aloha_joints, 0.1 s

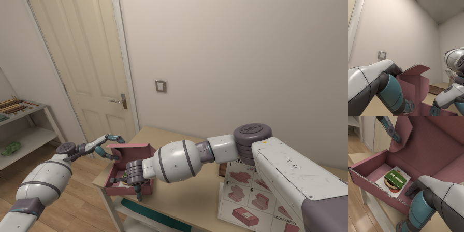R joints 87 18 -107 101 41 -75 102, 600 100 831, -16 2 -99, 98 -10 -16, 83, tips 21 6 154, 30 110 155, 6 110 155. L joints 49 31 -21 60 126 -78 -56, 745 211 979, -18 -84 -52, -56 52 -65, 51, tips 22 -19 153, 29 -91 154, 6 -88 155. Torso joints 541. Base. Camera 150 -12 1543, 85 -11 -52, -13 -99 0
[0.854, 0.540, -0.372, 1.053, 2.193, -1.361, -0.972, 0.42, 0.022, -0.019, 0.153, 0.029, -0.091, 0.154, 0.006, -0.088, 0.155, 1.520, 0.321, -1.867, 1.756, 0.719, -1.315, 1.777, 0.70, 0.021, 0.006, 0.154, 0.030, 0.110, 0.155, 0.006, 0.110, 0.155, 0.541, 0.000, 0.000, 0.000]

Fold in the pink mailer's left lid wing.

[0.881, 0.556, -0.413, 1.025, 2.179, -1.367, -0.829, 0.22, 0.023, -0.043, 0.149, 0.029, -0.081, 0.153, 0.006, -0.083, 0.153, 1.511, 0.319, -1.864, 1.726, 0.764, -1.294, 1.744, 0.74, 0.021, 0.006, 0.154, 0.029, 0.114, 0.155, 0.007, 0.114, 0.155, 0.540, 0.000, 0.000, 0.000]
